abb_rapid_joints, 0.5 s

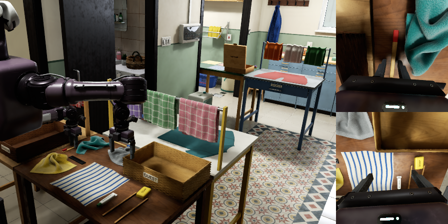R joints 97 59 -116 112 -70 -4 141, 417 -270 168, 0 0 -100, 0 -100 0, 110. L joints 21 2 3 67 -36 -87 27, 545 214 21, 0 0 -100, -9 -100 0, 32. Torso joints 836. Base. Camera -556 -1096 839, 81 48 -34, 52 -85 3
T_ROB_R: MoveAbsJ [97.2,59.4,-115.7,112.3,-70.5,-3.9,141.5], vmax, fine, tool0;
T_ROB_R: g_MoveTo 110.0;
T_ROB_L: MoveAbsJ [20.7,2.5,2.5,67.3,-36.1,-87.5,27.5], vmax, fine, tool0;
T_ROB_L: g_MoveTo 31.9;
Set_torso [836.3];
Set_base [0.0,0.0,0.0];

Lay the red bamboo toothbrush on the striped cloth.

T_ROB_L: MoveAbsJ [20.8,2.9,1.8,66.4,-35.7,-86.4,27.5], vmax, fine, tool0;
